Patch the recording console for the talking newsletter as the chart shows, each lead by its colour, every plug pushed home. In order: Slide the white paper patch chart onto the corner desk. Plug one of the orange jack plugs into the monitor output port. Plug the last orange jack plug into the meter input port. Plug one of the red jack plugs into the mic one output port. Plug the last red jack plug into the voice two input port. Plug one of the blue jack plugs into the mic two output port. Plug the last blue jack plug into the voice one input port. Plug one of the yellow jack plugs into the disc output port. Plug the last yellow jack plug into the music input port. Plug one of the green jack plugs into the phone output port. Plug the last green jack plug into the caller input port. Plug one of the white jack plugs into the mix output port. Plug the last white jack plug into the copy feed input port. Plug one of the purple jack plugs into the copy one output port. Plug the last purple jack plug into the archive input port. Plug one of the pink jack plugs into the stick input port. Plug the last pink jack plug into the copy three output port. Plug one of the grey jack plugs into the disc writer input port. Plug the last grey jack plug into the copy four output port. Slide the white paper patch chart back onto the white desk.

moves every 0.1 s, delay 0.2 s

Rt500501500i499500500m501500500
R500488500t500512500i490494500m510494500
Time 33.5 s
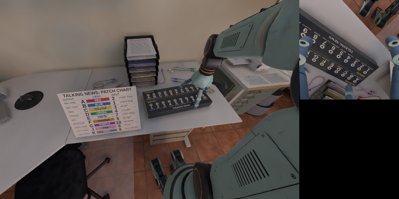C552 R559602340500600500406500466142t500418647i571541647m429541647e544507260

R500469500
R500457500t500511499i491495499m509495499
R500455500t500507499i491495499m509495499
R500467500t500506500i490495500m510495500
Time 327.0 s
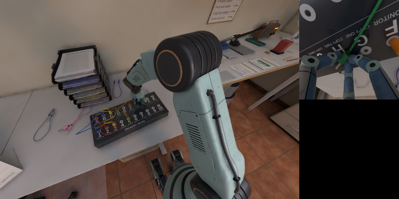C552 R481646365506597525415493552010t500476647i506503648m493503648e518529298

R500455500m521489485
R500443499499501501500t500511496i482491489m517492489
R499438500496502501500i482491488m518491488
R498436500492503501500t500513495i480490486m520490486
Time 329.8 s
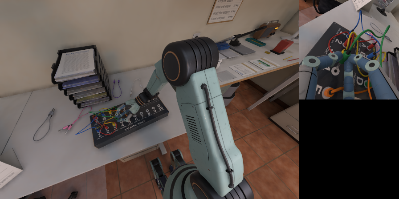C552 R451636324420545460455499589007t500477647i506502648m494502647e523535307

R501506503498501499500
R501505501i489495494
R500505500
R500506500
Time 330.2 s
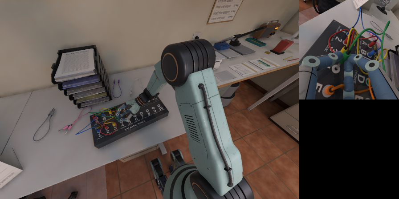C552 R452639325420545460456501590007t500477647i506502648m494502648e523537309

R502506501t500506498
R504504502
R505502503
R505501502
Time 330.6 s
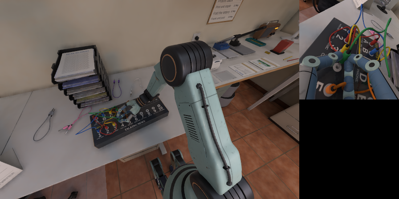C552 R452641326420545460456501590007t500478647i506502648m495502648e522538310

R503502501
R501503501
R500505501
R500506500
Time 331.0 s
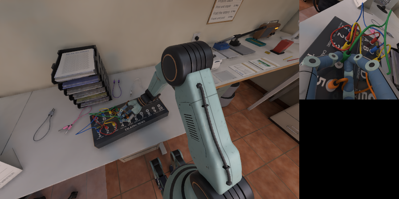C552 R454641326420545460456501590007t500478647i506502648m495501648e523538311

hold
hold
hold
hold
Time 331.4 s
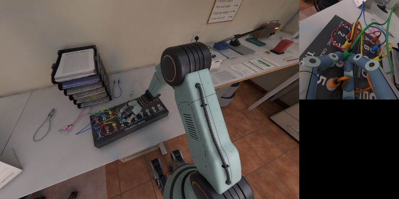C552 R454643326420545460456501590006t500479646i506502648m495501647e523539311

Ri490496494m508497495
Rt500503499i499501497m500502498
Rt500501500i508506498m490507499
Ri511508499m488509500
Rm487509500
Rt500501501m488507501
Rm490505500
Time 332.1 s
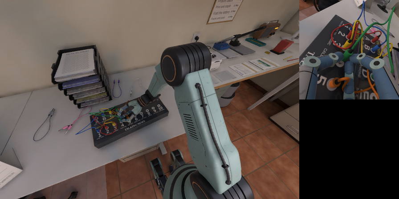C552 R454643326420545460456501590017t500479646i513507646m489507646e523539311

Rm491504501
R499500500501500497500
R498499500505500490500
R497497499508499484500t500501499m493502502
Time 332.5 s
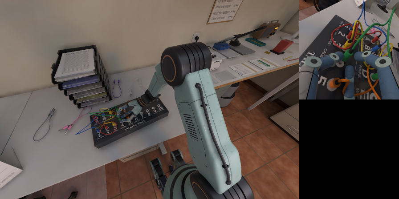C552 R454643326420545460456501590025t500479647i518510647m483511645e523538311

R497496498510500480500
R497495497511500477500m498500501
R497495495513500474500m500499501
R497494495514500473500m505498500
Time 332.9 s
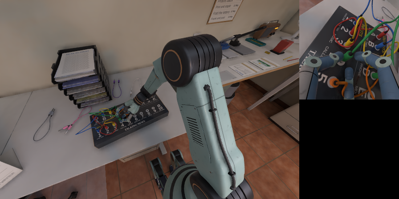C552 R454642326435568467456501590029t500480647i518510647m476513647e522528299

R496492495514500473500m506497499
R496491495513500474500m506497499
R497492496513500475500m505497499
R499493496512500477500t500499500
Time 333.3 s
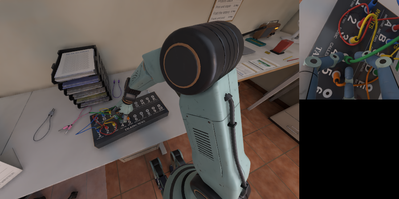C552 R453640324467593483456501590027t500480646i518510647m480512647e519522288

R499493496510500481500m502497499
R499495498507501486500m500499500
Rm499500500
Rm499501500
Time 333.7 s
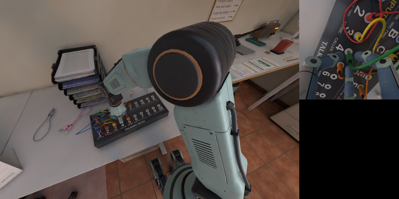C552 R453637323497600499456500590024t500479646i518510647m484509646e513523284

hold
Rm499501500
hold
R500499499t500505500i495497500m504498500
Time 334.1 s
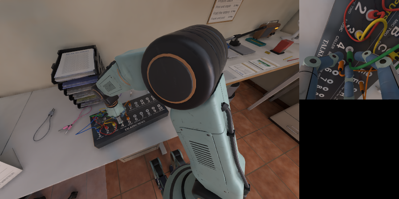C552 R453637323500600500457500590025t500479646i518510647m483510646e513523284

R499498499m504498500
R498498499m504498500
Rt500505500i495497500m504498500
Rt500505500i495497500m504498500
Ri495497500m504498500
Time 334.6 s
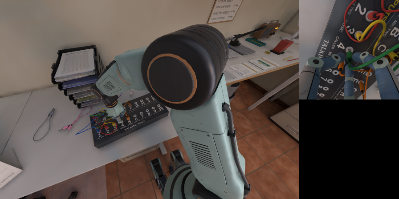C552 R452636322500600500457500590016t500484646i513508647m486508646e513523284

R500500501t500505500i495497500m504497500
R501501501t500505500i499500499m500499500
R502504501t500503499i494497497m505497498
R501507500t500506497i490494495m509495495
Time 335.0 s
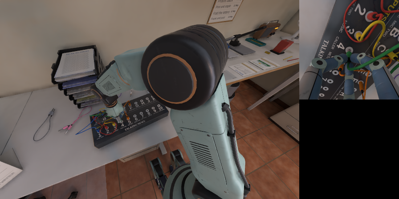C552 R452636322500600500457500590007t500489647i509505648m489506647e513523284

R500510500
R500512500
R501512500
R501515500
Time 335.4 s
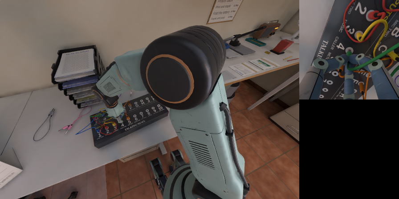C552 R452638323500600500457500590003t500490646i507503646m490505646e512524285

R501516500
R501512500
R502510499
hold
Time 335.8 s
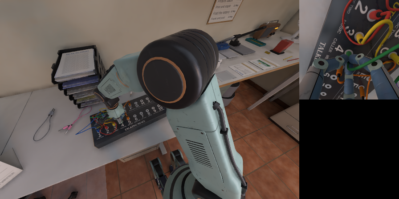C552 R452641323500600500457500590003t500490646i507503646m491505646e510525286

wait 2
Rt500504498i494497497m506497497
R501509500t500498499i500501499m501500499
R501507500t500492500i507505500m495503500
R501502500t500490501i510506501m493505501
R501488499t500490502i510507502m492505502
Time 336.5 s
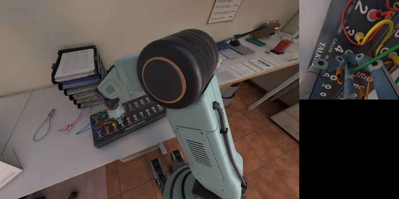C552 R452641323499600500457500590004t500490646i508504645m490505645e510525286

R500470500t500495501i508506502m494504502
R500452500t500499500i503502501m498501501
R500441500i500500499
R500436500500501499500i499499500
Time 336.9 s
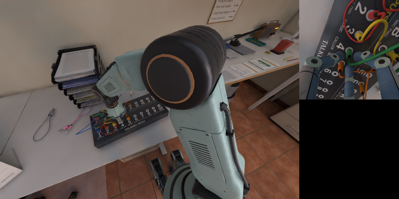C552 R453632323500600500457500590025t500479647i518511647m483510647e515521282

R503436504500504499500
R513456522499510498500
R525476542499517497500
R531495554499521496500
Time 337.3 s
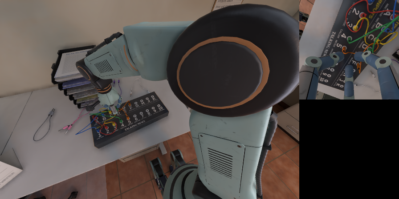C552 R454605325500600501461500592024t500480647i517510647m483510647e522516278

R533509555499523495500
R534516556499525495500
R534519557500527495500
R534521556500528495500
